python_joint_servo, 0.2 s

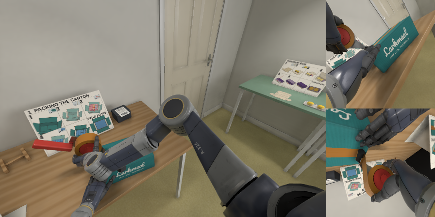R joints -10 91 -126 71 24 -40 -22, 615 139 222, 100 1 -8, -7 67 -74, 96, tips 12 -10 123, 20 105 123, 4 106 126, -14 103 123, -28 101 104. L joints -92 27 122 90 46 -47 -87, 498 115 41, 46 -18 -87, -81 33 -49, 30, tips 55 -104 74, 27 -145 95, 4 -154 101, -18 -145 96, -40 -123 85. Torso joints 660. Base. Head -20 36. Camera 112 -31 738, 76 -28 -58, -34 -94 0
right.servo_j([-0.169, 1.597, -2.191, 1.248, 0.421, -0.701, -0.392])
right.gripper.move(0.096)
right.move_thumb(0.012, -0.010, 0.123)
right.move_index(0.020, 0.105, 0.123)
right.move_middle(0.004, 0.106, 0.126)
right.move_ring(-0.014, 0.103, 0.123)
right.move_little(-0.028, 0.101, 0.104)
left.servo_j([-1.609, 0.479, 2.125, 1.579, 0.808, -0.820, -1.519])
left.gripper.move(0.030)
left.move_thumb(0.055, -0.104, 0.074)
left.move_index(0.027, -0.145, 0.095)
left.move_middle(0.004, -0.154, 0.101)
left.move_ring(-0.018, -0.145, 0.096)
left.move_little(-0.040, -0.123, 0.085)
torso.move(0.660)
base.move(0.000, 0.000, 0.000)
head.move(-0.350, 0.621)

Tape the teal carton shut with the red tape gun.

right.servo_j([-0.227, 1.574, -2.171, 1.179, 0.483, -0.702, -0.453])
right.gripper.move(0.086)
right.move_thumb(0.019, 0.024, 0.124)
right.move_index(0.018, 0.085, 0.126)
right.move_middle(0.005, 0.087, 0.126)
right.move_ring(-0.012, 0.093, 0.124)
right.move_little(-0.027, 0.102, 0.103)
left.servo_j([-1.576, 0.473, 2.089, 1.557, 0.705, -0.826, -1.447])
left.gripper.move(0.015)
left.move_index(0.027, -0.129, 0.111)
left.move_middle(0.006, -0.138, 0.116)
left.move_ring(-0.017, -0.131, 0.110)
torso.move(0.658)
head.move(-0.348, 0.620)
